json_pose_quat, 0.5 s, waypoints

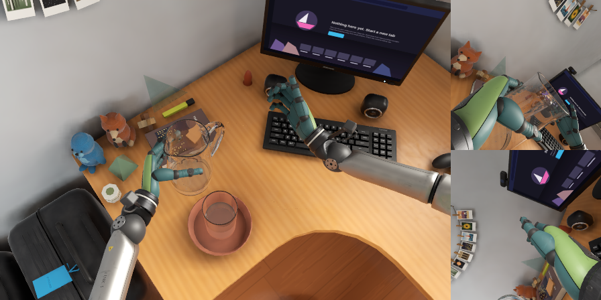R 686 52 211, 29 91 29, 96 -27 -11, 0, tips 64 96 80, 23 80 105, 5 84 111, -13 78 106, -31 68 91. L 588 276 194, 36 -93 -9, -93 -36 1, 96, tips 14 12 123, 20 -103 125, 2 -101 125, -14 -104 122, -28 -105 102. Camera 177 246 981, 45 -7 -89, -17 -99 -1
{"right": {"position": [0.686, 0.052, 0.211], "rotation": [0.509, -0.502, -0.322, -0.621], "gripper": 0.000, "thumb": [0.064, 0.096, 0.080], "index": [0.023, 0.080, 0.105], "middle": [0.005, 0.084, 0.111], "ring": [-0.013, 0.078, 0.106], "little": [-0.031, 0.068, 0.091]}, "left": {"position": [0.588, 0.276, 0.194], "rotation": [0.384, 0.611, -0.416, 0.554], "gripper": 0.096, "thumb": [0.014, 0.012, 0.123], "index": [0.020, -0.103, 0.125], "middle": [0.002, -0.101, 0.125], "ring": [-0.014, -0.104, 0.122], "little": [-0.028, -0.105, 0.102]}}

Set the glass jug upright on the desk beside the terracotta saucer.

{"right": {"position": [0.687, 0.052, 0.211], "thumb": [0.064, 0.096, 0.079], "index": [0.023, 0.081, 0.105], "ring": [-0.013, 0.078, 0.105]}, "left": {"position": [0.533, 0.353, 0.204], "rotation": [0.347, 0.630, -0.340, 0.606], "gripper": 0.085, "thumb": [0.021, -0.033, 0.126], "index": [0.020, -0.084, 0.129], "middle": [0.004, -0.085, 0.126], "ring": [-0.014, -0.100, 0.123]}}
